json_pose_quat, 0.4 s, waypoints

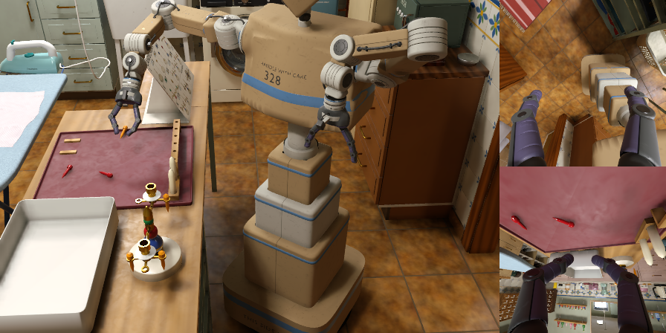R 404 -471 955, 63 22 -75, -33 94 0, 27, tips 0 -22 146, 0 22 146. L 260 227 1041, 0 0 -100, 0 -100 0, 126, tips 0 75 146, 0 -74 147. Base. Camera 1444 734 1894, -68 -45 -58, -55 84 -1
{"right": {"position": [0.404, -0.471, 0.955], "rotation": [0.350, -0.158, 0.922, 0.058], "gripper": 0.027, "thumb": [0.000, -0.022, 0.146], "index": [0.000, 0.022, 0.146]}, "left": {"position": [0.260, 0.227, 1.041], "rotation": [0.001, 1.000, 0.000, -0.001], "gripper": 0.126, "thumb": [0.000, 0.075, 0.146], "index": [0.000, -0.074, 0.147]}, "base": [0.000, 0.000, 0.000]}

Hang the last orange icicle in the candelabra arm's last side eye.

{"right": {"position": [0.289, -0.592, 0.913], "rotation": [0.164, -0.259, 0.951, 0.045], "gripper": 0.028, "thumb": [0.000, -0.023, 0.146]}, "left": {"position": [0.261, 0.227, 1.041], "rotation": [0.001, 1.000, 0.000, 0.000]}}
